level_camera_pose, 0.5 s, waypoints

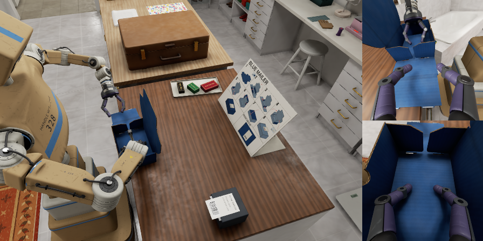R -228 987 714, -24 73 64, 93 0 36, 46, tips 0 -31 146, 0 31 147. L -337 939 897, 37 42 -83, -93 12 -35, 52, tips 0 38 146, 0 -31 147. Base. Camera 1865, 0 75 67, 100 -1 0
R443747429476573564593500536046t500500500i500500500 L416735474537542417407512465052t500500500i500500500 B500500500

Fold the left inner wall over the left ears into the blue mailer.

R443748428476573564593500536050t500498501i500502501 L398737473559535427432570478024t500482497i500517497
